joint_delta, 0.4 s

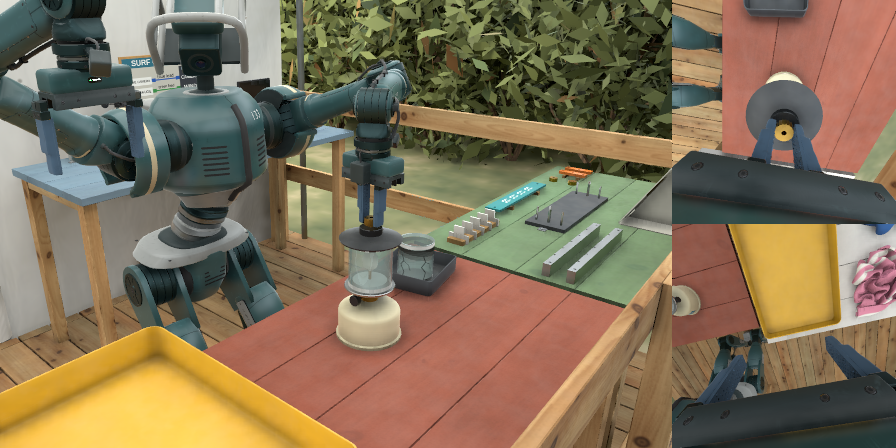R joints -4 123 30 89 -55 111 -164, 349 -425 429, 0 0 -100, 0 -100 0, 110. L joints 113 11 -102 76 114 -88 150, 492 13 250, 0 0 -100, 100 -3 0, 23. Torso joints 368. Base. Camera 1115 -795 632, -62 70 -36, 75 66 0

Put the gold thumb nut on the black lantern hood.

R499500500499500500500500 L471506540501464477075496 B500500500
